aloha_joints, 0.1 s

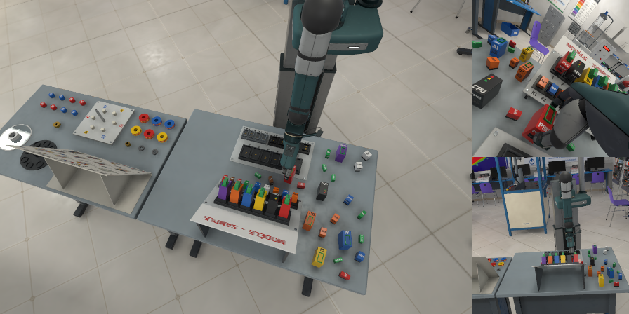R joints 13 65 119 -41 9, 508 -79 90, 4 9 -100, 94 -34 1, 33, tips 15 12 124, 16 75 125, 6 45 64. Torso joints 857. Base. Camera 1026 -186 1044, -51 -10 -86, -11 99 -5
[0.219, 1.130, 2.079, -0.724, 0.157, 0.34, 0.015, 0.012, 0.124, 0.016, 0.075, 0.125, 0.006, 0.045, 0.064, 0.857, 0.000, 0.000, 0.000]

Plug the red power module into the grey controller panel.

[0.197, 1.085, 2.217, -0.807, 0.110, 0.18, 0.016, 0.035, 0.120, 0.018, 0.054, 0.120, 0.006, 0.045, 0.064, 0.857, 0.000, 0.000, 0.000]
